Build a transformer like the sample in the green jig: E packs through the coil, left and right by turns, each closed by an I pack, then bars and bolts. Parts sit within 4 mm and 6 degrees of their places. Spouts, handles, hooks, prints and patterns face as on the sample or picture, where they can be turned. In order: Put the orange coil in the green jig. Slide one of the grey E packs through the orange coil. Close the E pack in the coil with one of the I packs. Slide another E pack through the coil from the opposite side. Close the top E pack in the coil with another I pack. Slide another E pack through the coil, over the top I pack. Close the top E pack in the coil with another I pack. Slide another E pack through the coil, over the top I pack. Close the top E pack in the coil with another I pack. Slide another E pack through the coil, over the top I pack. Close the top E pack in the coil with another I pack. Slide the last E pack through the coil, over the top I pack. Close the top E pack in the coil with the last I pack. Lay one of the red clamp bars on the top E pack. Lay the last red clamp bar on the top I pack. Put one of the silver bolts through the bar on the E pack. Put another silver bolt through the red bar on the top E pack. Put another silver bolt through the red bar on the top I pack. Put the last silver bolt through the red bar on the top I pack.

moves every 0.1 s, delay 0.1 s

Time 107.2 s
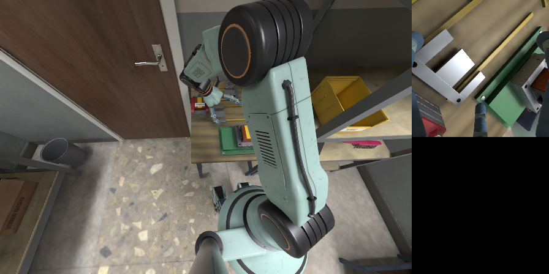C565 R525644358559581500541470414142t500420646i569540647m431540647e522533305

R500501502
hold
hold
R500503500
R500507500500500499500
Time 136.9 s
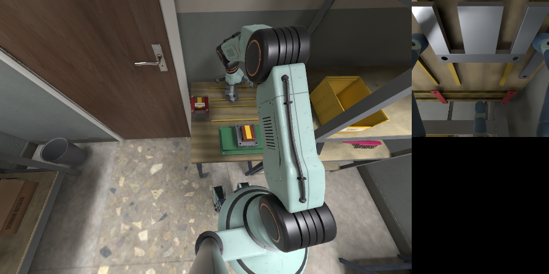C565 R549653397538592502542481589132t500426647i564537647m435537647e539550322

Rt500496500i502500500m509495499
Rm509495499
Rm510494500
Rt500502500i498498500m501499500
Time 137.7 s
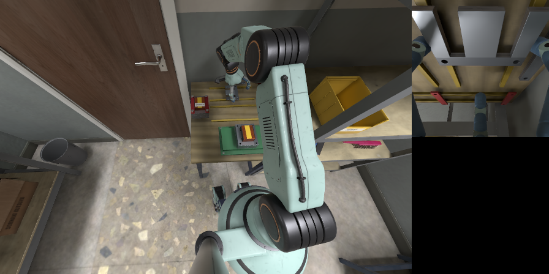C565 R549653397538592502542481589110t500431647i559537647m457525647e539550323

Rt500521500i478478500m511494498
R500498500i480476500m505497499
R500493500i481475499
R500487499
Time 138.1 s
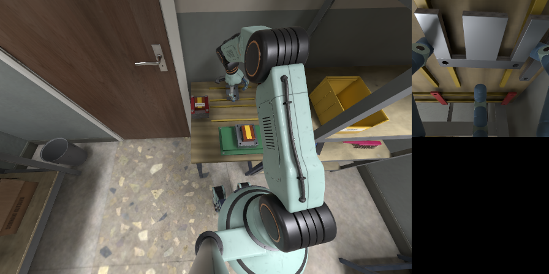C565 R549653397538592502542481589095t500433647i555540647m473516644e539550323

R502483495i482473500
R505481489
R511481476
R517482464
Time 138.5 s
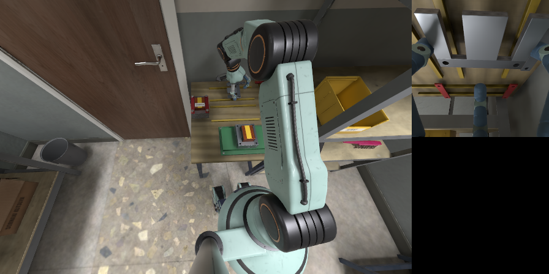C565 R550647395539592502542480589095t500433646i556539646m473515644e539545320

R521484457500500501500
R523487454
R524490454i482472500
R524490454
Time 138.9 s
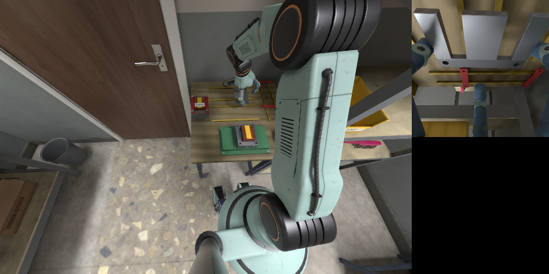C565 R558641378538592503541480589095t500433646i557539646m473515644e544529308

R524489455
R525488455
R526487455
R524487455
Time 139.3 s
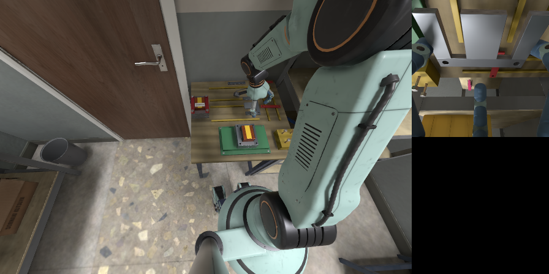C565 R569637358538593503541480589096t500433646i558538646m473515644e549517294

R518490452
R511496450
R504502452
R500506457
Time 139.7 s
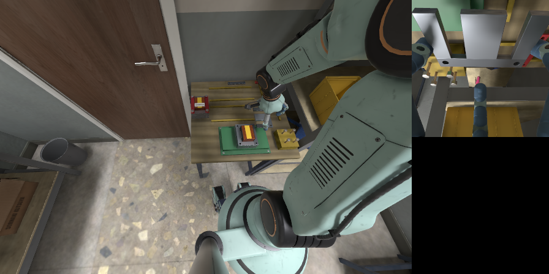C565 R577633337538593503542480589096t500433646i558538646m473515644e552509279

R498506469t499521501i482473500
R498504481
R499502492
hold
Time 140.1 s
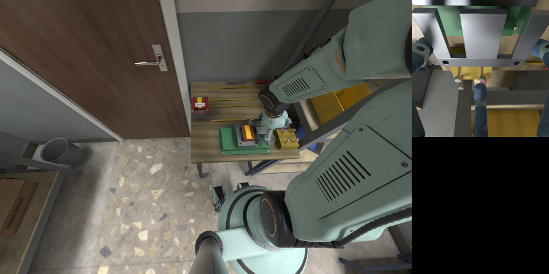C565 R577636323538592503541480589096t500433646i559537646m473515644e552506271

hold
hold
R495502498500500500500
R491505497500500499500
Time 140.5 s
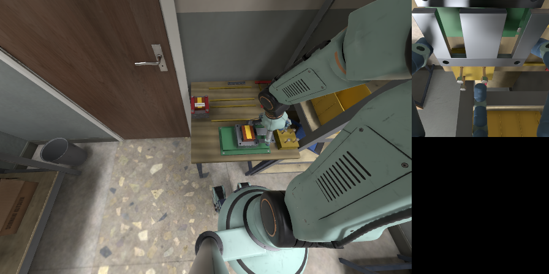C565 R577636323538592502542481589096t500433646i559537646m473515644e552506272

R489504497
R487502498
R484500499
R482499499
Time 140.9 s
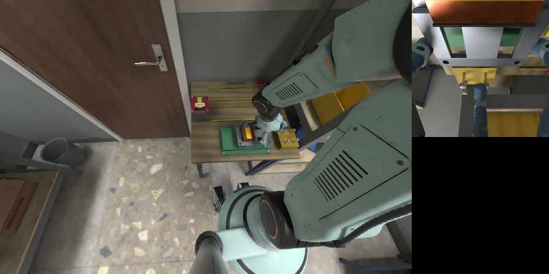C565 R572638321539592502541480589096t500433646i559537646m473515644e550507273

R479498499
R478499499
R481499499
R485499499
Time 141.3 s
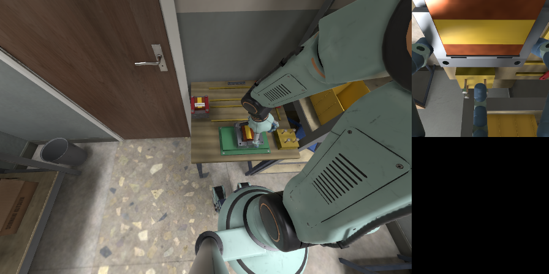C565 R564638321539592502541480589096t500433646i560537646m473515644e548507273

R491500500
R497501500
hold
hold
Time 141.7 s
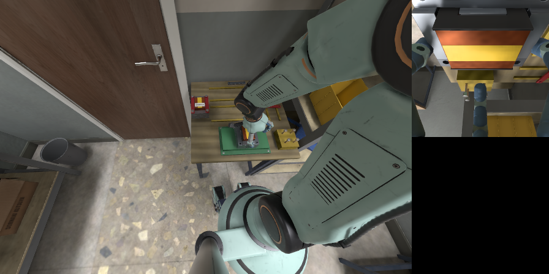C565 R560638321539592502541480589096t500433646i560537646m473515644e547507274

R500501500500500500500t499518501i483478501
Rt499514503i485479502m494504503
Rt499504503i493489504m481511505
Rt500492502i505499503m465520504
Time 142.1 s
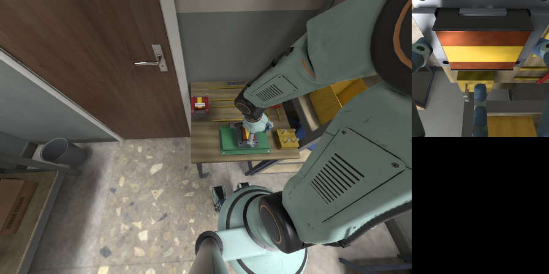C565 R560638321539592502541480589099t500432647i560537646m470517646e547507274

Rt500489501i509503501m464520500
Ri507502500m477513498
Rt500494499i506503499m487508497
Rt500495498i503502499m494504498
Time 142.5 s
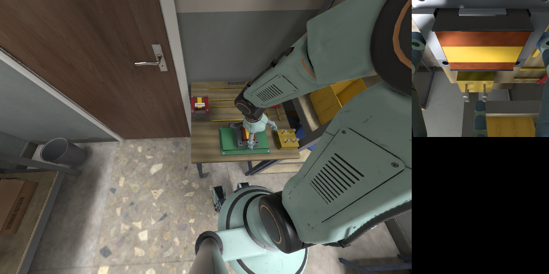C565 R560639321539592502541480589140t500421648i568539648m433538648e547507274

hold
R500498500t500498499
R500493500t500501500
R500487501t500507501i495497500m505497500
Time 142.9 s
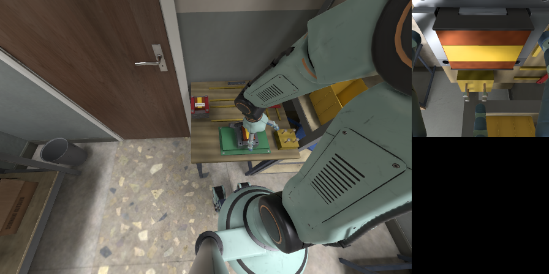C565 R560638321539592502541480589142t500417646i570541647m429541647e547507274

R501479506500502501500t500509501i496498501m504498501
R503474515499505503500t500507502i492495503m509495503
R504478530498509505500t500502499i497498499m502499499
R506486544498511507500t500501499i499499499m505497499
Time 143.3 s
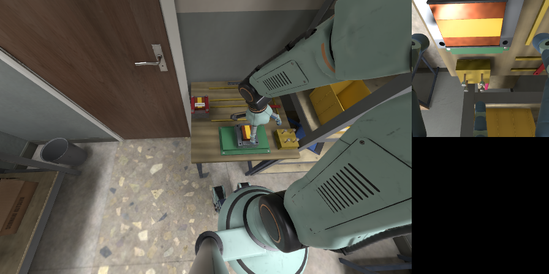C565 R560630324537593501545481587135t500425648i566538648m434538648e549505269

R506496551499511508500i501500498m499500498
R505504552499511507500t500503500i498499499m501499499
R504512551499510506500t500504500m502499499
R503516550500509505500t500504501i495497501m505497501
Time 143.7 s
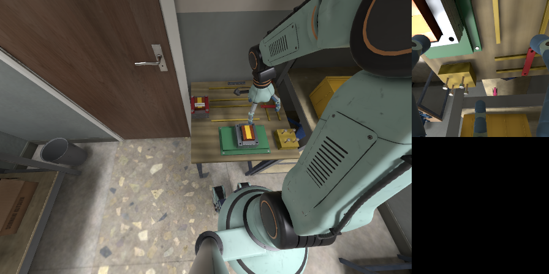C565 R562628347525596492562491578128t500428647i562536647m438536647e550511282

R503519549501507505500t500510501i487493502m514492502
R503520548501507505500t500501500i497498500m503498500
R504521548501507504500t500505501i492495501m508495501
R504521549501507504500t500495499i507504499m493504499
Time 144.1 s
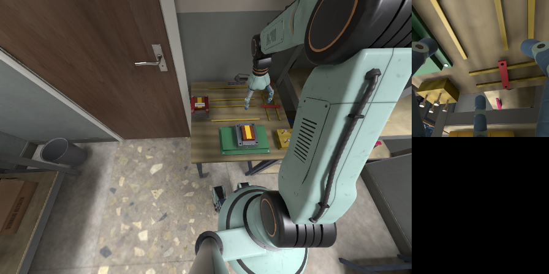C565 R564636368516598489571496570111t500434648i554531648m446531648e552523302

R504519549502507505500i506504499m493504499
R506518549502508506500
R506515546502509505500
R506512542502508505500
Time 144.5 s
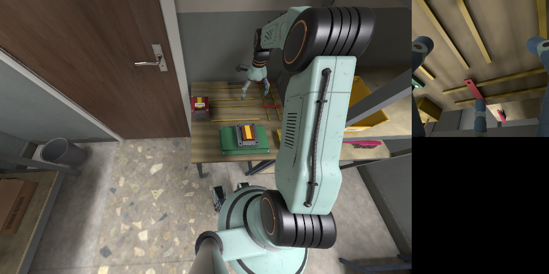C565 R566644389507599488579501561122t500430647i560535647m440534647e555540318

R505507532502506504500
R504504519501504503500
R502502509
hold
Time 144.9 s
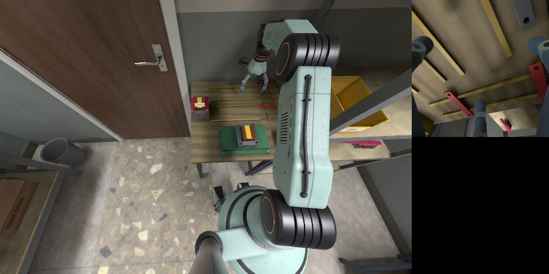C565 R568647401501599489584505554123t500430647i560535647m440535647e559554326

hold
hold
R500505500
R500510500
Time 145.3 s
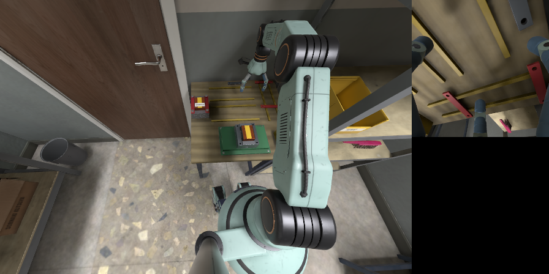C565 R568647401501599489584505554123t500430647i560535647m440535647e559555327

R500514500501501500500
R499515501
R496512503
R492507505
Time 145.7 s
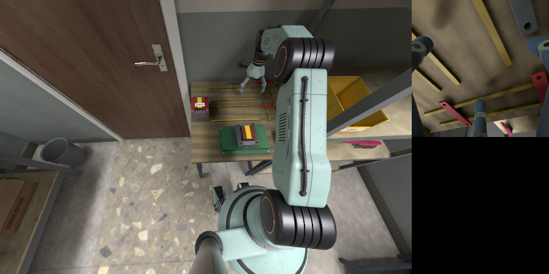C565 R567653402501599490584505553123t500430647i560535647m440535647e559557327

R488503505
R484501504
R478500500
R474500497
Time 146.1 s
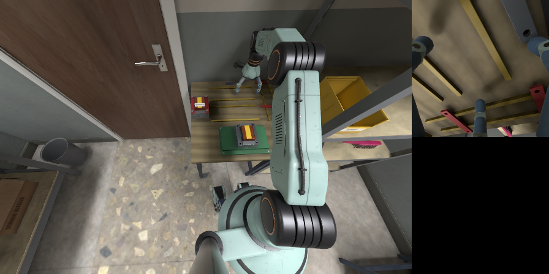C565 R561655403501600490584504553123t500430647i560535647m440535647e557560329

R473500495
R473500495
R473500495
R473500496
